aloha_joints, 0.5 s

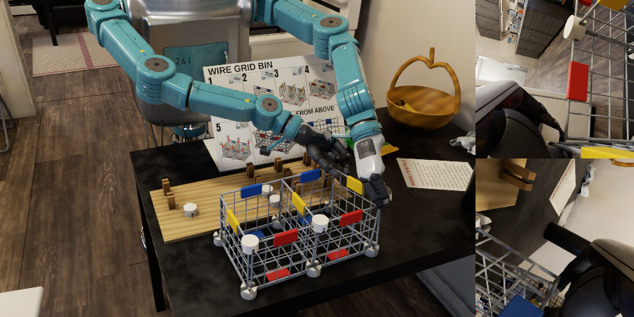R joints 83 -10 -95 53 14 -21 -12, 665 195 140, 93 10 -36, -14 99 -9, 6, tips 15 31 125, 15 62 126, 7 43 75. L joints 96 18 -103 42 66 -29 0, 797 215 143, 40 34 -85, -80 59 -14, 0, tips 16 -36 121, 18 -55 123, 7 -46 62. Torso joints 233. Camera 1319 -299 681, -79 29 -54, 34 94 0
[1.683, 0.310, -1.796, 0.737, 1.157, -0.505, 0.000, 0.00, 0.016, -0.036, 0.121, 0.018, -0.055, 0.123, 0.007, -0.046, 0.062, 1.454, -0.175, -1.661, 0.928, 0.237, -0.360, -0.213, 0.06, 0.015, 0.031, 0.125, 0.015, 0.062, 0.126, 0.007, 0.043, 0.075, 0.233]

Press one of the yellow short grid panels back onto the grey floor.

[1.682, 0.323, -1.791, 0.753, 1.148, -0.492, 0.019, 0.00, 0.013, -0.047, 0.118, 0.018, -0.044, 0.119, 0.007, -0.045, 0.063, 1.455, -0.180, -1.664, 0.914, 0.241, -0.353, -0.216, 0.07, 0.015, 0.031, 0.125, 0.015, 0.062, 0.126, 0.007, 0.043, 0.075, 0.233]
